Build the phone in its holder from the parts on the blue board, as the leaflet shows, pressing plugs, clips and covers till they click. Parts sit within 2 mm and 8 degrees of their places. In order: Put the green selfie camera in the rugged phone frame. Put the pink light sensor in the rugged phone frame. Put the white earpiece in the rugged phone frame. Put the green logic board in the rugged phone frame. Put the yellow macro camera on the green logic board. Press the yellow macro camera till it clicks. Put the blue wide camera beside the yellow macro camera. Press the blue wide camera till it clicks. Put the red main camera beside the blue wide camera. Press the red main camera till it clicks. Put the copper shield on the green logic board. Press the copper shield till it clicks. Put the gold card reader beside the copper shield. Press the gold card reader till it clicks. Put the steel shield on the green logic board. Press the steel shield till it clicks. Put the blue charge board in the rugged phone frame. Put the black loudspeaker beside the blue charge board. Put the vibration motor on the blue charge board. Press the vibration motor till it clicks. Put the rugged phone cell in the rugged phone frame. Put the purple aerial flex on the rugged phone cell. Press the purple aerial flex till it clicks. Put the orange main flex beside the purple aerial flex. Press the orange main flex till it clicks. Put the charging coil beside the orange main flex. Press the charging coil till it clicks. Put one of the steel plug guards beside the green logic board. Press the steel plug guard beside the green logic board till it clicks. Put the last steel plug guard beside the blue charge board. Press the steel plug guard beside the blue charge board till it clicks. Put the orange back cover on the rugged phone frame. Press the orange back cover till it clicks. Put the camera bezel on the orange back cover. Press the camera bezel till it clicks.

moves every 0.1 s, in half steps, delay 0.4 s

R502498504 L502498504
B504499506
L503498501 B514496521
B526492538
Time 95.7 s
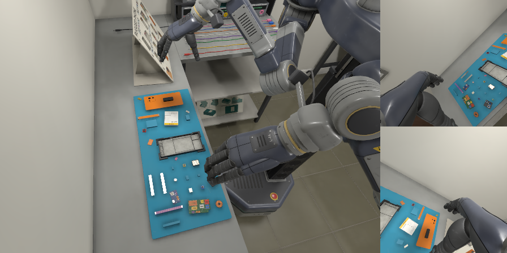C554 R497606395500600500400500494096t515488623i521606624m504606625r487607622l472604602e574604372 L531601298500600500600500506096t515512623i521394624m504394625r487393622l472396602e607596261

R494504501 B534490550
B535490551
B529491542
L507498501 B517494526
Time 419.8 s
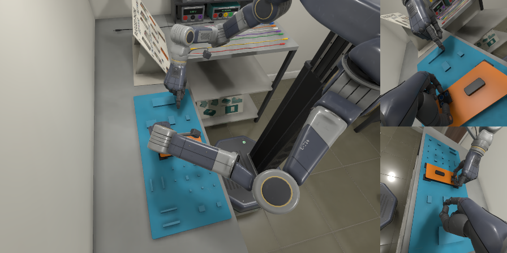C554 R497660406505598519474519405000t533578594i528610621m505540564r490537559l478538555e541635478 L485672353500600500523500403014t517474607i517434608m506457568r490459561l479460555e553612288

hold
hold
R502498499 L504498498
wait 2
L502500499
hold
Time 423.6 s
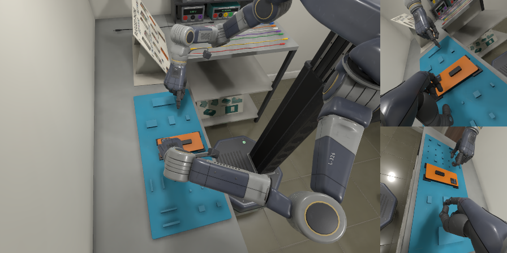C554 R497660406505598519474519405000t533578594i528610621m505540564r490537559l478538555e541635478 L499665327501600501526501403018t517476607i517430608m506457574r490460566l478461559e576609273

R478500422 L545482414e549486485
R471500403 L546482416e546486489
R471500394498500501500 L542484422e539486492
R472498396 L538484431e530486494
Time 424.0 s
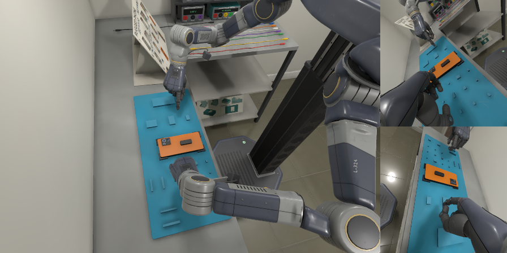C554 R496660402505598519474519405000t533578594i528610621m505540564r490537559l478538555e536634475 L509661308500600500526500403018t517476607i517430608m506457574r490460566l478461559e589607268

R477498416 L530486448e522490496
R484500439 L522490463498500501500e514492498
R491500469 L512494483
L505498497
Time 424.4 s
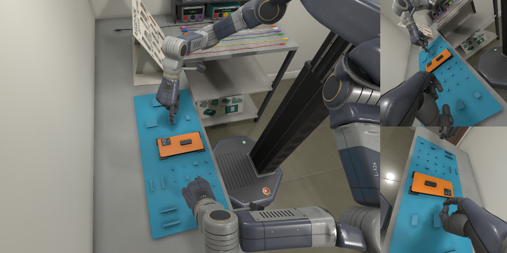C554 R490661381505598519474520405000t533578594i528610621m505540564r490537559l478538555e521629460 L519657290500600500526500403018t517476607i517430608m506457574r490460566l478461559e599604266

R499498503
hold
hold
R503500501
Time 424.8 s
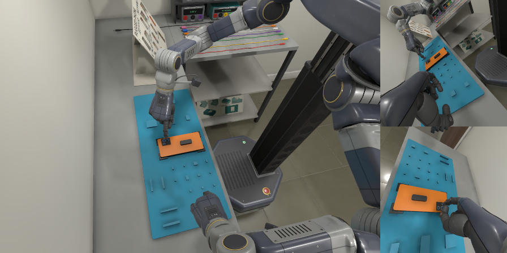C554 R487661369505598519474519405000t533578594i528610621m505540564r490537559l478538555e517626454 L522656283499600500526500403018t517476607i517430608m506457574r490460566l478461559e601603266

R504500503 L499498503
L500498504
R502500504 L500498504
hold
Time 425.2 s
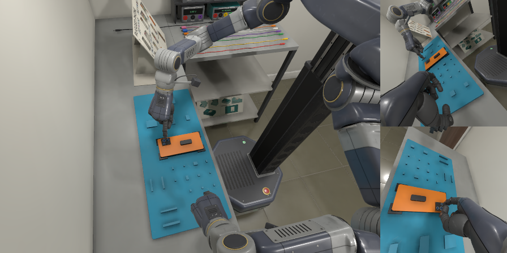C554 R486661369505598518474519405000t533578594i528610621m505540564r490537559l478538555e517626454 L522656283500600500526500403018t517476607i517430608m506457574r490460566l478461559e601603266

hold
hold
R499514503
R499530503
R501530502
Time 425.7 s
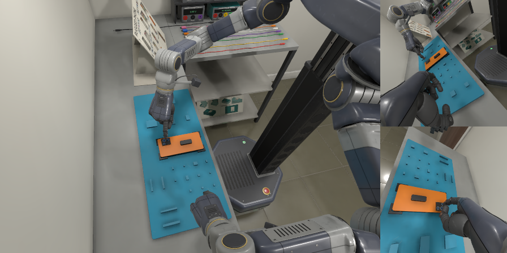C554 R487661369505598518474519405000t533578594i528610621m505540564r490537559l478538555e517626454 L522656283500600500526500403018t517476607i517430608m506457574r490460566l478461559e601603266

R501522502500500500500
R502514504
R502512504
R501518502
